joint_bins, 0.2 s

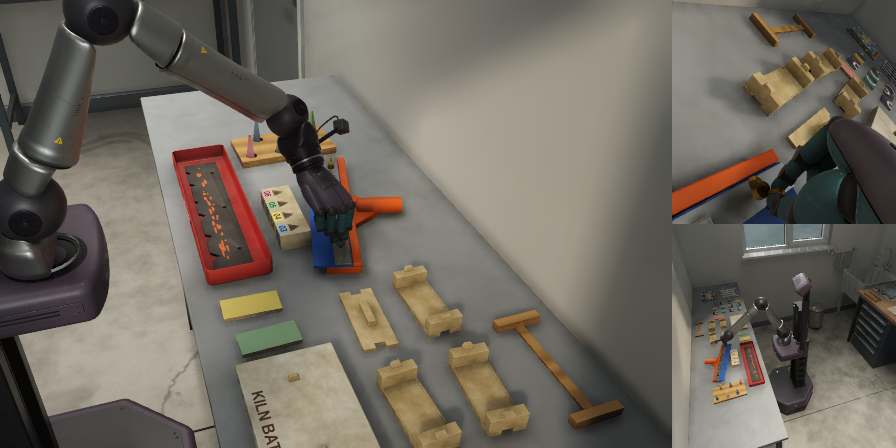R joints 3 29 7 99 -56 54 107, 561 -101 900, 1 -8 -100, 35 -94 7, 0, tips 15 40 124, 17 53 125, 6 45 63, -10 43 56, -22 42 51. Torso joints 591. Base. Camera 250 -1001 1578, 27 78 -56, 95 -32 1

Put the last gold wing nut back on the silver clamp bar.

128 129 128 127 128 129 129 0 128 128 128 128 128 128 128 128 128 128 128 128 128 128 128 128 128 128 128
